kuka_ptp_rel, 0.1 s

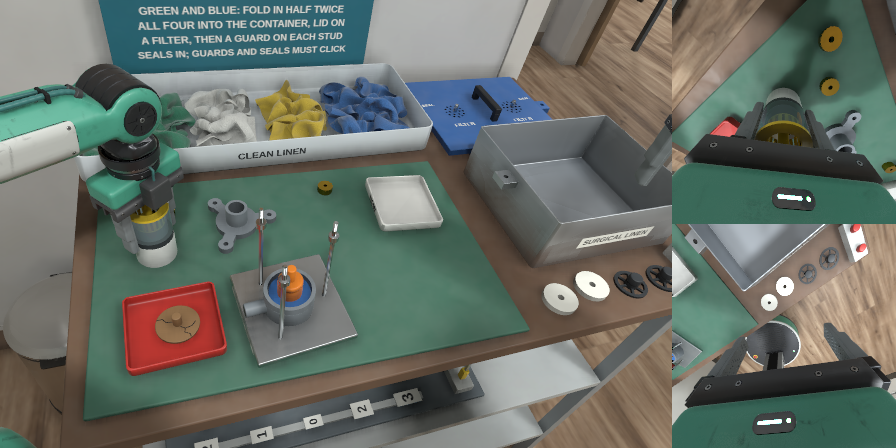R joints 107 44 -88 100 -76 102 -122, 570 -220 260, 0 0 -100, 0 -100 0, 110. L joints 89 75 -95 106 88 -84 -84, 521 455 55, 0 -1 -100, 90 -43 0, 58. Torso joints 595. Base. Camera 77 190 591, 70 1 -72, 13 -98 12

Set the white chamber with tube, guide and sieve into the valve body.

L: PTP_REL {A1 0.48, A2 0.09, A3 0.46, A4 0.20, A5 0.36, A6 -0.86, A7 0.08}
L: GRIP(47.6)
